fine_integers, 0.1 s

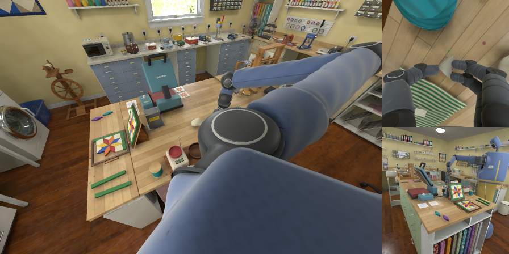R 186 -714 40, 0 -1 -100, 100 -6 0, 23, tips 0 -24 159, 15 22 160, -15 22 160. Base. Head -63 47. Camera 84 -81 719, 31 -61 -73, -89 -45 0
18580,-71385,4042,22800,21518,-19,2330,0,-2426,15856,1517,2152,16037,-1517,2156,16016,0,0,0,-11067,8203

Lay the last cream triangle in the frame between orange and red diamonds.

21783,-69736,5824,21503,22825,-52,830,0,-2045,15669,1517,1913,15943,-1517,1919,15920,-5,7,-6,-11039,8205
